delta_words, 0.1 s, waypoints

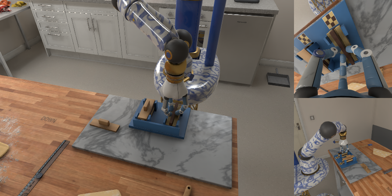R 85 548 599, 1 100 1, 22 1 -98, 15, tips 0 -15 146, 15 8 147, -13 8 146. Base. Camera 625, -2 63 78, 100 3 0

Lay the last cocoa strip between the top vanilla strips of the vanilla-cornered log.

R down 2 close 4t500502499i496498498m501501500 B500500500
